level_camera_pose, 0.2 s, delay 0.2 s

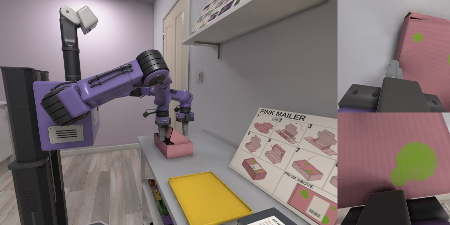R -39 281 837, -3 100 -1, 34 0 -94, 0. L 96 275 915, 2 100 -3, -94 1 -35, 0. Base. Camera 362, 0 16 99, 100 0 0
R490570459497600499534500406000 L524569479502600497406501465000 B500500500

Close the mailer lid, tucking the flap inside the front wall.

R490571459497600499534500406000 L508558491508598481407501464000
